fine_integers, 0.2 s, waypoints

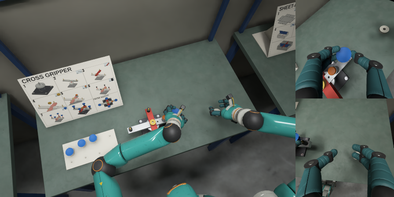R 466 -301 171, 62 8 -78, 13 -99 0, 36, tips 0 -27 146, 12 26 146, -12 26 147. L 505 -118 140, 55 -39 -74, -73 -66 -18, 25, tips 0 21 145, 12 -19 146, -12 -22 147. Base. Camera 198 133 1108, 39 -13 -91, -30 -95 1
46592,-30101,17076,-29231,-1899,-10182,3635,0,-2728,14568,1152,2632,14649,-1151,2602,14663,50535,-11759,13978,25397,-12283,10725,2492,0,2114,14538,1152,-1929,14603,-1151,-2247,14653,0,0,0

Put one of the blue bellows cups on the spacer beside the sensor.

46568,-30101,17048,-29232,-1898,-10181,3659,0,-2726,14573,1152,2599,14641,-1152,2591,14668,50398,-11727,13461,24800,-12152,12332,2402,0,2014,14532,1151,-1851,14586,-1151,-2135,14634,5,-9,0
